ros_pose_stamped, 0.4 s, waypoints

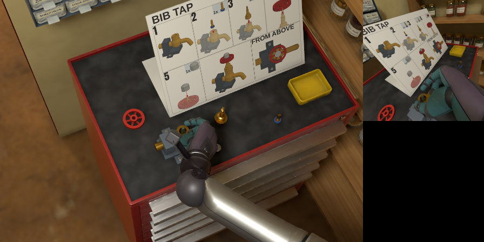R 521 -116 129, 61 36 -71, 51 -86 0, 13, tips 15 27 125, 16 67 126, 6 44 74, -10 40 66, -21 39 60. Base. Camera 1 29 1300, 42 -11 -90, -19 -98 4
pose: {position: {x: 0.5206, y: -0.1163, z: 0.1286}, orientation: {x: -0.890, y: -0.246, z: -0.370, w: 0.101}}
gripper: {position: 0.0130}
thumb: {thumb_x: 0.0152, thumb_y: 0.0272, thumb_z: 0.1249}
index: {index_x: 0.0157, index_y: 0.0668, index_z: 0.1257}
middle: {middle_x: 0.0061, middle_y: 0.0436, middle_z: 0.0741}
ring: {ring_x: -0.0101, ring_y: 0.0403, ring_z: 0.0661}
little: {little_x: -0.0211, little_y: 0.0387, little_z: 0.0597}
base: {forward: 0.0000, left: 0.0000, turn_left: 0.000}

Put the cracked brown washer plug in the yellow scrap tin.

pose: {position: {x: 0.5334, y: -0.1272, z: 0.0967}, orientation: {x: -0.890, y: -0.246, z: -0.370, w: 0.101}}
gripper: {position: 0.0049}
thumb: {thumb_x: 0.0152, thumb_y: 0.0332, thumb_z: 0.1249}
index: {index_x: 0.0157, index_y: 0.0608, index_z: 0.1257}
middle: {middle_x: 0.0061, middle_y: 0.0437, middle_z: 0.0742}
ring: {ring_x: -0.0101, ring_y: 0.0404, ring_z: 0.0658}
little: {little_x: -0.0208, little_y: 0.0387, little_z: 0.0597}
base: {forward: 0.0000, left: 0.0002, turn_left: 0.000}
